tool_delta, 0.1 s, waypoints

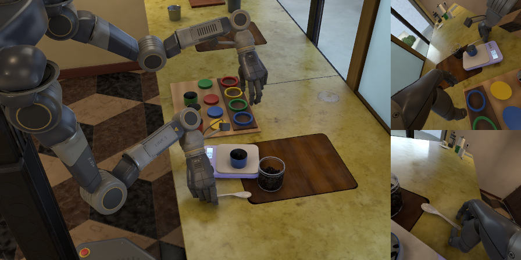R 15 888 774, 26 96 -7, 6 -9 -99, 12, tips 17 28 106, 18 66 108, 6 43 75, -10 39 65, -21 39 59. L 139 764 1107, 0 100 0, -34 0 94, 65, tips 15 -6 125, 24 -87 125, 7 -87 125, -10 -40 66, -22 -39 59. Base. Camera 887, -3 63 77, 100 5 0

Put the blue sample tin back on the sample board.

R508505472500500499501t500500500i500499500m500500500r500500500l501500500 L518471503500500498500t500500500i500500500m500500500r500500500l500500500 B499500500
